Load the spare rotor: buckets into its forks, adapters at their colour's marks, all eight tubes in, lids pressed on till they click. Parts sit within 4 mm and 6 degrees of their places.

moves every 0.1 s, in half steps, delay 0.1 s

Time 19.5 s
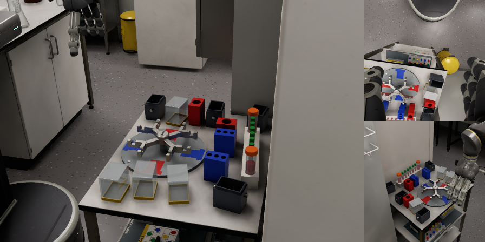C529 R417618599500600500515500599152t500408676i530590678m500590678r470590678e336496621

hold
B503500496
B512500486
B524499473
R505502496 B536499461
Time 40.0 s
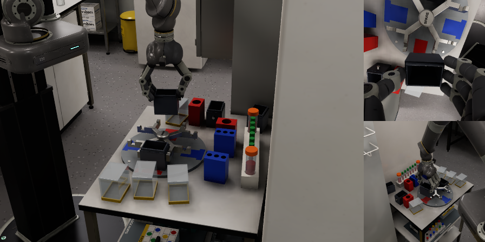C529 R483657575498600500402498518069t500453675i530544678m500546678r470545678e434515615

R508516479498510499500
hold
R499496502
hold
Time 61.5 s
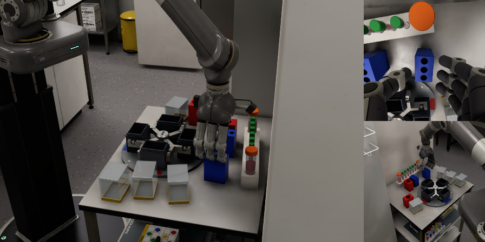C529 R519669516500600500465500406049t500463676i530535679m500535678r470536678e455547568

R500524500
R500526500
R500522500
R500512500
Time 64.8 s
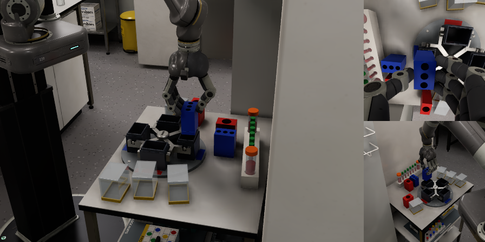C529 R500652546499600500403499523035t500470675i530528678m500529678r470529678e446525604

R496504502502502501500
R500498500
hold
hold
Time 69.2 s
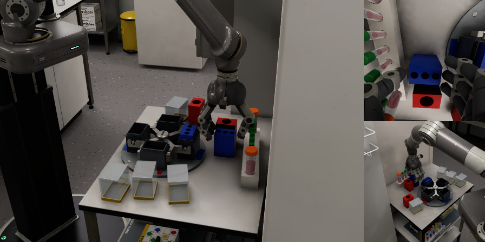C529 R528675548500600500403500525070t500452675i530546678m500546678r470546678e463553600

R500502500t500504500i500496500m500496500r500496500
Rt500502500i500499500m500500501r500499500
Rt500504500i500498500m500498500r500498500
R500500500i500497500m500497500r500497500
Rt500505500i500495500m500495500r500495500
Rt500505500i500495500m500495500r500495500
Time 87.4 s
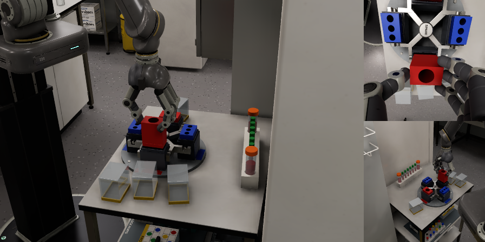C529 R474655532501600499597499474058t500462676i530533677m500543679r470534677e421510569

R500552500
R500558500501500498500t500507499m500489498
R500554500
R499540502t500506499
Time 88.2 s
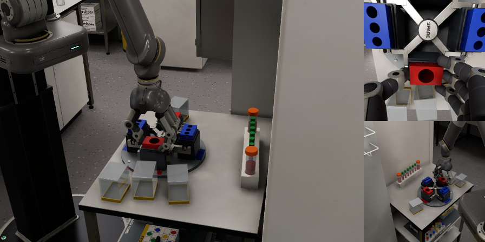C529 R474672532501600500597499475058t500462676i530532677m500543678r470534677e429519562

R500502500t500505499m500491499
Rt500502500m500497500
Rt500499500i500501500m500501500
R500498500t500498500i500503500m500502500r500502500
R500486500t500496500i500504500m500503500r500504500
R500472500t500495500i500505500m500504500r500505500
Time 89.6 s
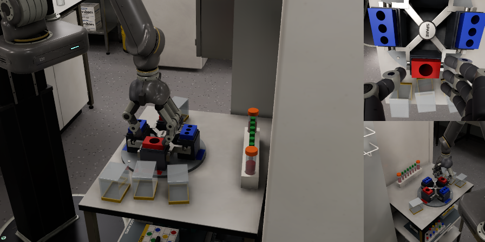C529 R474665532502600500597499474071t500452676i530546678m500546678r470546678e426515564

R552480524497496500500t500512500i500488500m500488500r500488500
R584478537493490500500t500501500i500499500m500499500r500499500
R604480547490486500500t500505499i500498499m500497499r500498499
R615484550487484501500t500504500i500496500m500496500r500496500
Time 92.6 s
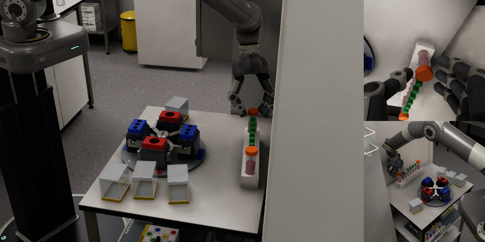C529 R551666565508596475599495513040t500467676i530530678m500531678r470530678e461549595

Rt500502500i500497500m500497500r500498500
Rt500505500i500495500m500495500r500495500
Rr500495500
Ri500495500m500495500r500495500
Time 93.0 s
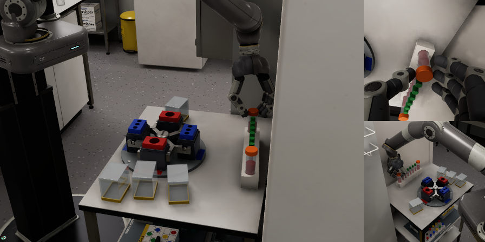C529 R551666565508596475599495513031t500472676i530525678m500526678r470526678e461549595

Rt500502499i500500499m500498499r500501500
Rt500505498i500499499m500496498r500499499
R498498499t500509497i500497499m500494498r500497499
R500492500t500509497m500493498
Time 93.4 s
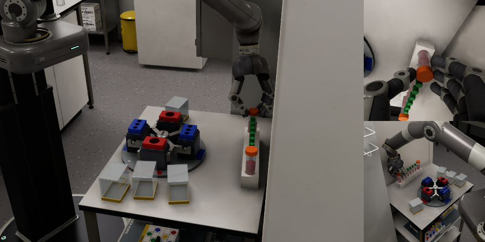C529 R551666565508596475599495513029t500474675i530522677m500526678r470523677e461549595

R500476500t500509497i500496499m500492498r500497499
R500436500m500490498r500497500
R497396500t500508498
R487378501
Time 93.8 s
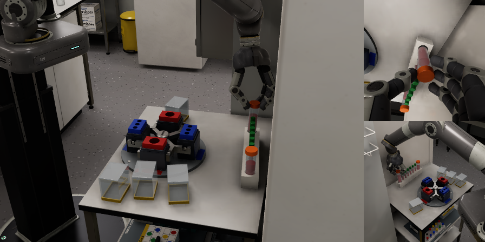C529 R551656564508596474599495513028t500476675i530519676m500527679r470520677e459545595

R473382503500502500500i500499500m500489497
R452394504
R430408508500502500500i500499500m500487496r500499499
R405434507
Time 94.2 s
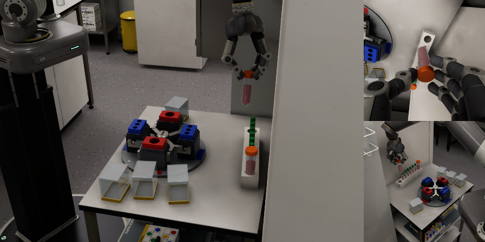C529 R543632565509596474599494512028t500476675i530518676m500527679r470519677e449528597

R388462510500502500500
R383492511
R382512512500502500500
R383528511
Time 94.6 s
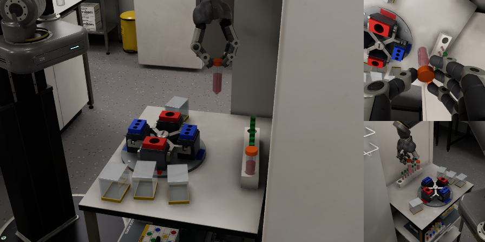C529 R518625568510596474599492511028t500476675i530518676m500527679r470518676e430510599

R385540512502502501500
R390550511
R398552510500502500500e463482513
R422546507
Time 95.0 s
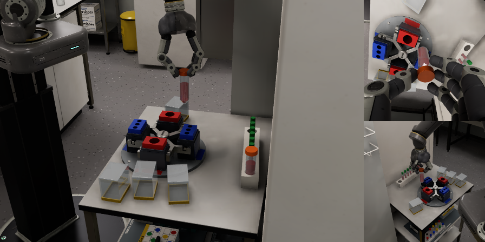C529 R493635570511596475599491510028t500476675i530518676m500527679r470518676e416501600

R450536508
R478522503
hold
hold
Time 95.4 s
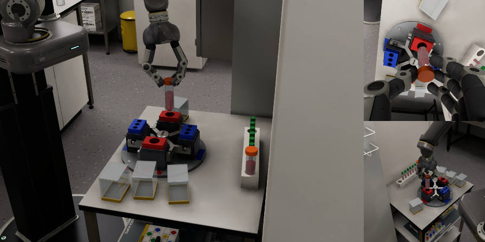C529 R484642571511596474599491510028t500476675i530518676m500527679r470518676e413500602

R498498499
R498500499
R498508499501500498500
R498520499502500497500
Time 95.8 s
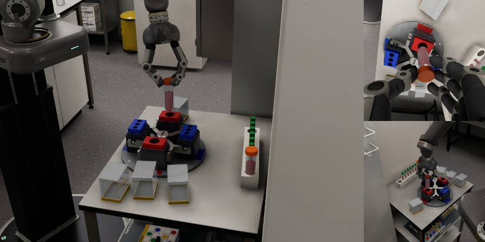C529 R484642571511596475599491510028t500476675i530518676m500527679r470518676e413500602

R498532499
R500540500
R500544500
R500544500
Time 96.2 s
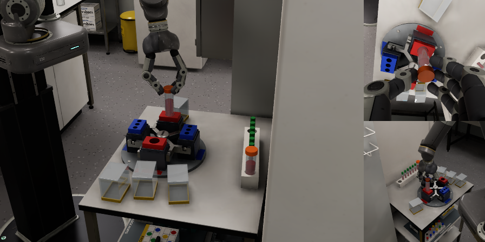C529 R484649571512596476599490510028t500476675i530518676m500527679r470518676e418502602

R500544500
R499542502
R499530502
R500518500
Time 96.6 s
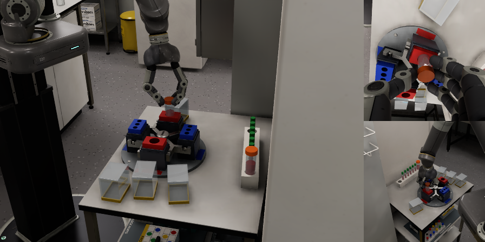C529 R484659571512596475599490510028t500476675i530518676m500527679r470518676e426507603

R500508500
hold
hold
R498500499t500505498m500490497
R500502500t500502499m500497499
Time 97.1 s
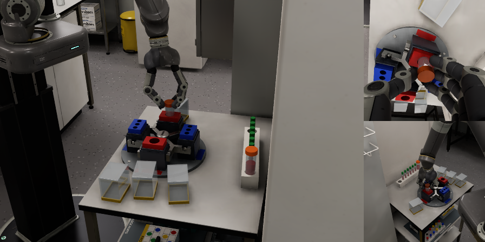C529 R484661571512596476599490510028t500476675i530518676m500527679r470518676e428509604

Rt500499500i500501500m500501500r500501500
R500496500t500498500i500502500m500502500r500502500
R500480500t500496500i500504500m500503500r500504500
R498464499t500495500i500505500m500504500r500505500
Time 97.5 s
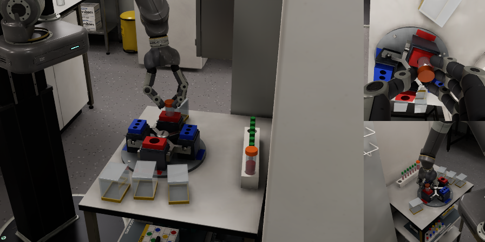C529 R484659571512596475599490510033t500474675i530519676m500530679r470519676e427508604

R498462499t500493500i500510501m500505499r500510501
R500470500i500510501m500502499r500510501
R502484501t500496500i500508501r500508501
Rm500499500r500504501
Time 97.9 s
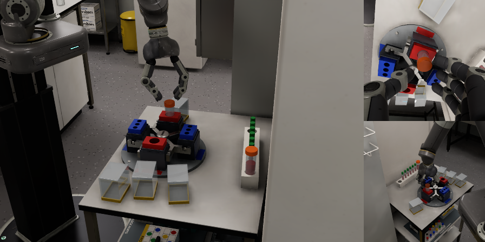C529 R484653571512596476599490510042t500468675i530529677m500533678r470529677e422505603

Rt500498501i500502501r500502501
hold
hold
hold
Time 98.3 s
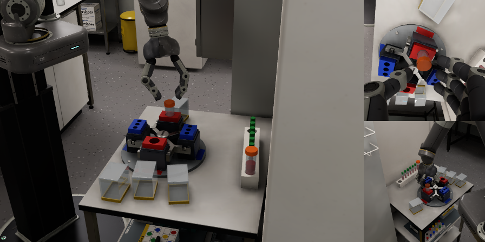C529 R484653571512596476599490510043t500466676i530532678m500532678r470532678e422504603

hold
R526494492500498500500t500506500i500495500m500495500r500495500
R558490485500496500500
R588494478500494500500t500506500i500495500m500495500
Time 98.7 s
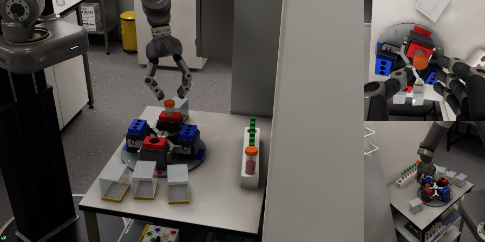C529 R488652570512596476599490511039t500468676i530530678m500530678r470530678e422505602

R609502473500490500500t500506500i500495500m500495500r500495500
R616508471500488500500t500501500i500499500m500499500r500500501
R617512469500488497500t500504499i500498500m500498500r500498500
R619514471500486497500t500502500i500498500m500497500r500497500
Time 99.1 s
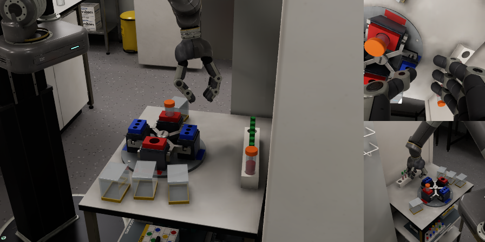C529 R512653565513596476598491518030t500473676i530525678m500526678r470526678e434513596

R617516472500486497500t500504499m500498500r500498500
R616518471500486497500t500508498i500496499m500496499r500496499
R612520473500488497500t500501500i500499500m500499500r500499500
R588522478500492497500t500498501
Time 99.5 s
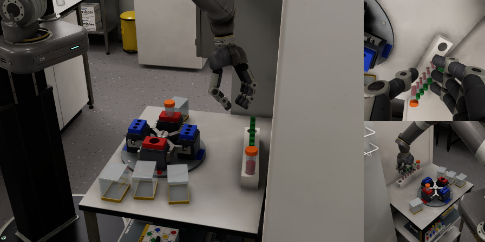C529 R538656558516596478596491528021t500478675i530522678m500523678r470523678e448528589

R556520484
R528510493
Rt500499500
R500498500500498497500
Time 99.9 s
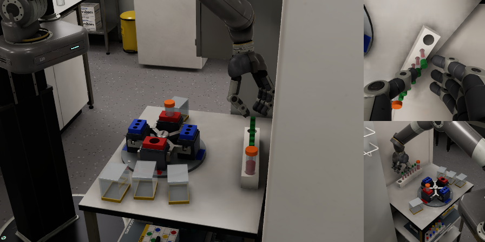C529 R549660555517596478595490530024t500475676i530522678m500523678r470523678e456540586

hold
hold
R500508500
R500520500
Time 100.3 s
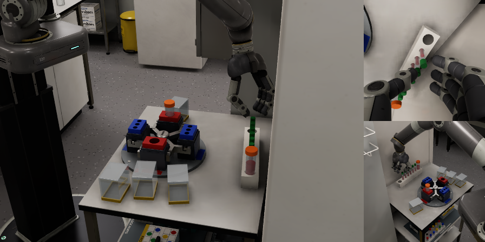C529 R549660555518596478595489531025t500475676i530522678m500523678r470523678e455539585

R500528500
R500532500
R499526502
R500516500
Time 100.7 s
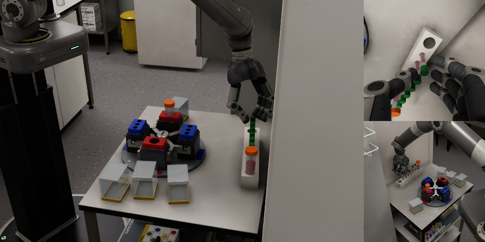C529 R549666555518596478595489531025t500475676i530522678m500523678r470523678e457542585

hold
R498502499
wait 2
Rt500504500i500496500m500496500r500496500
R500502500t500505500i500495500m500495500r500495500
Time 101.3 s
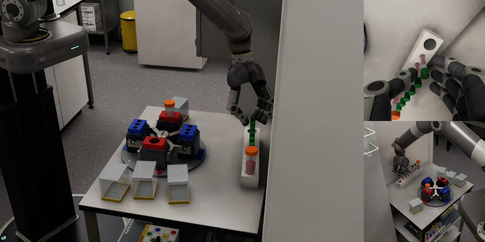C529 R549668555518596478595489531024t500475676i530522678m500523678r470523678e458544585

Rt500505500m500495500r500495500
Rt500505500i500495500m500495500r500495500
Rt500505500i500495500m500495500r500495500
Rt500505500i500495500m500495500r500495500
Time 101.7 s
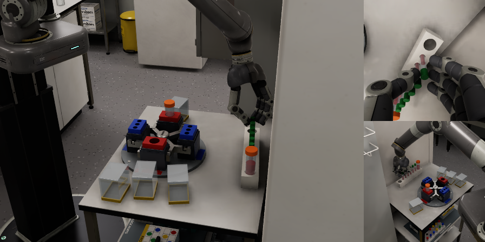C529 R549668555518596478595489531013t500481676i530516678m500517678r470516678e458544585

Rt500502499i500500499m500498499r500499500
Rt500505497i500499499m500496498r500499499
Rt500509496i500498499m500494497r500498498
R500492500t500509496i500497499r500497498
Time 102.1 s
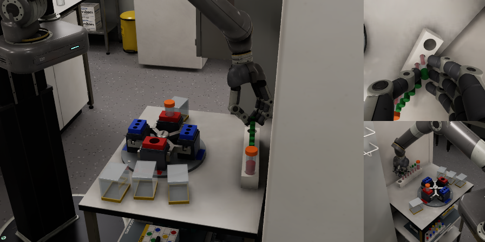C529 R549668555518596478595489531011t500482675i530514677m500517678r470514678e458544585

R500476500t500509497i500497499m500492498r500497499
R500436500m500491497
R496398499500502500500
R484380501500510500500i500499500m500490497r500499500
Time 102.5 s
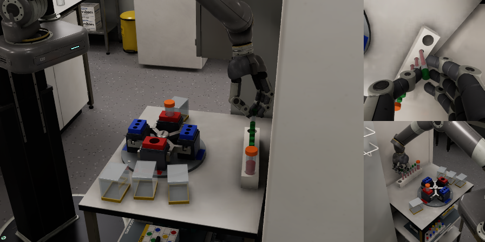C529 R549655555518596478595489530010t500484675i530511676m500518679r470511676e453536586

R472384501500518500500
R453394503500524500500i500499500
R432406505500528500500
R411424506501530498500
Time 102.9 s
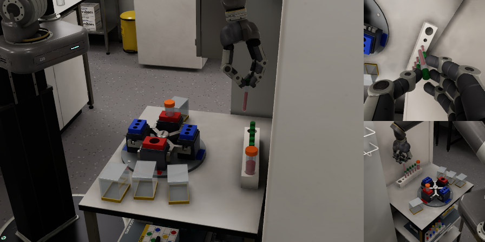C529 R539631556516596475598488514010t500485675i530510676m500518679r470510676e441520590

R397444509501532498500
R388464507500534500500m500489496r500499500
R384480509499534502500
R381494509500534500500
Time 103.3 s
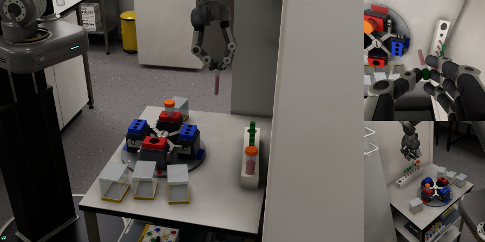C529 R515622558511595472598485490010t500485675i530510676m500518679r470509676e424506596

R380504508500536500500
R381516507500536500500
R385524507500532500500
R387534509499530502500
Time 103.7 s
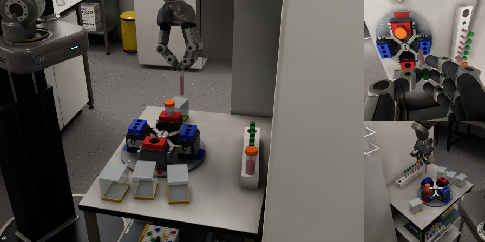C529 R488625560506595470592483465010t500485675i530510676m500518679r470509676e409498599

R387542509499530502500
R394556509500526500500
R408564507500522500500
R438558504499514502500
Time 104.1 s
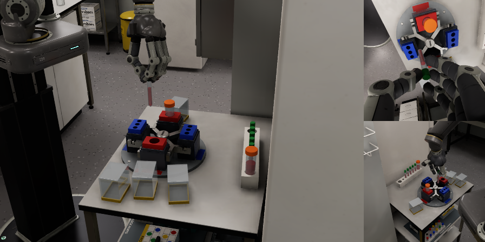C529 R465637562500595469583483447010t500485675i530510676m500518679r470509676e403496600

R466548502500508503500
R486528502
hold
Rm500488496
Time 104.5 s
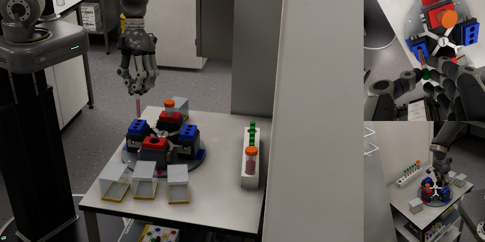C529 R460643562498595469581484444010t500485675i530510676m500518679r470509676e406497600

hold
hold
hold
R497508500500500497500
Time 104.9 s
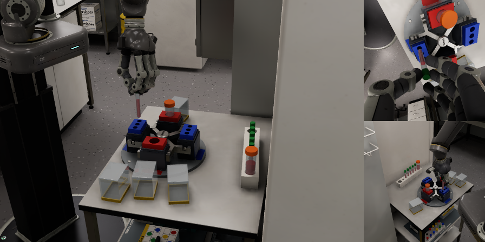C529 R460643562498595469581484444010t500485675i530510676m500518679r470509676e406497600

R497520500
R499532502498500499500
R500542500e543518516
R500546500
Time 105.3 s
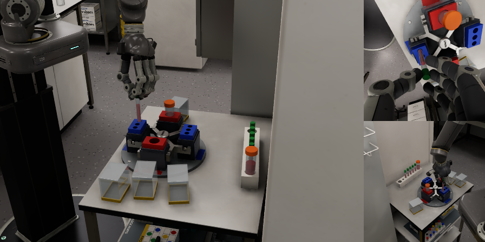C529 R460649562499595469581482444010t500485675i530510676m500518679r470509676e410499601

R500544500
R498544499
R500542500
R499532502
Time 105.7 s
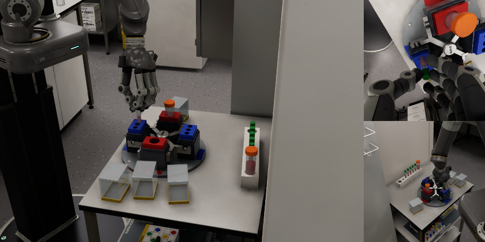C529 R460660562499595469581482444010t500485675i530510676m500518679r470509676e423505605

R499520502
hold
hold
Rt500506498m500487495
hold
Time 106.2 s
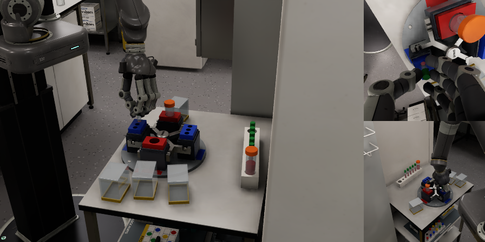C529 R460663562499595469581482444010t500485675i530510676m500518679r470509676e426507606

Rt500505499m500490497
R500502500t500502499m500497499
Rt500500499i500501500m500501500r500501500
Rt500498499i500503500m500503500r500503500
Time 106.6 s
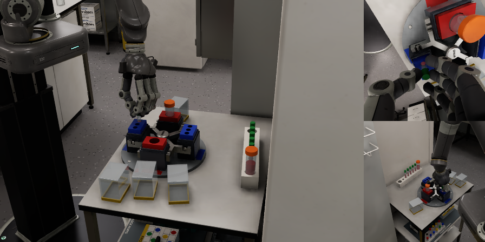C529 R460663562499595469581482444011t500484675i530510676m500518679r470509676e426507606

R500496500t500497500i500504500m500503500r500504500
R500484500t500496500i500505500m500504500r500505500
R504468498t500494500i500508501m500504499r500509501
R529448494500492500500t500494500i500508501m500502499r500509501
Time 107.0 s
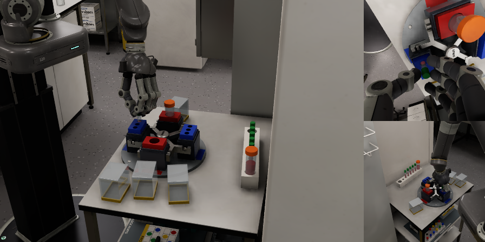C529 R460660562499595469581482444018t500481675i530514676m500522679r470513676e422505605

R560438489502484501500t500496501i500507502r500507502
R588454485500478503500t500497501i500504501m500499500r500504501
R606478481500472503500
R615494483500466503500
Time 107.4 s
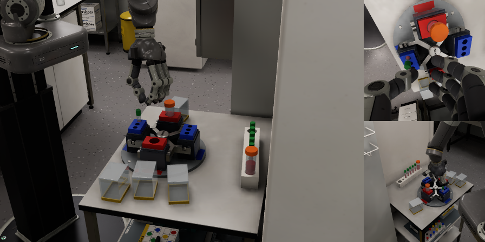C529 R472650560502595469587483454024t500476676i530522678m500523678r470521678e418503600

R613500481502462501500r500501500
R610506482502460501500
R611510480502460501500
R613514481500460503500
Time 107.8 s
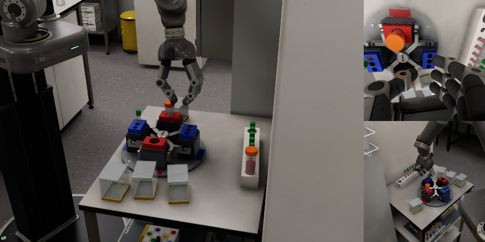C529 R497650556508596472597486479024t500475676i530522678m500523678r470522678e429510594

R610514482499460502500
R609516481500462500500
R609520481500464500500
R610524482500466500500
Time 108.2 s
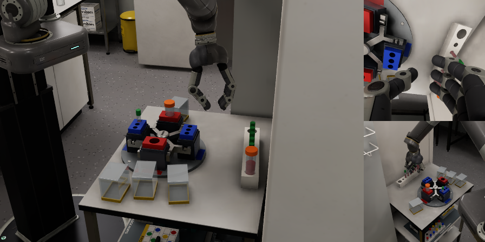C529 R525653552514596476599489512024t500475676i530522678m500523678r470523678e444525582

R606526484500472500500
R582526486498482499500
R553522489500490497500
R525512496
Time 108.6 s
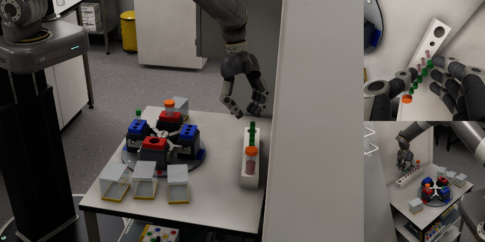C529 R546659548517596478595490530024t500475676i530522678m500523678r470523678e453539577

hold
hold
hold
R500508500
